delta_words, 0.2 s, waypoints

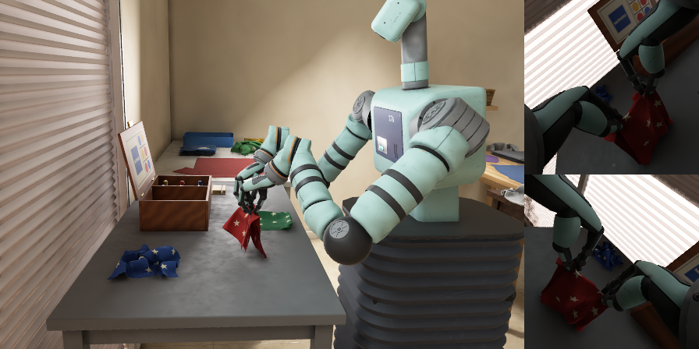R -30 348 1106, 4 98 -22, -94 -4 -33, 0, tips 12 32 104, 17 43 106, 3 46 104. L -15 347 1033, -3 97 22, 100 4 -3, 0, tips 12 -30 105, 19 -40 105, 4 -44 103. Base. Camera 478, 1 24 97, 100 -3 0

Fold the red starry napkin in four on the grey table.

R left 26 up 13 away 38 ccw 1 close 1t503519493i499485493m500496498 L left 33 up 12 away 36 tipaway 0t502479491i497514493m500502499 B500501500
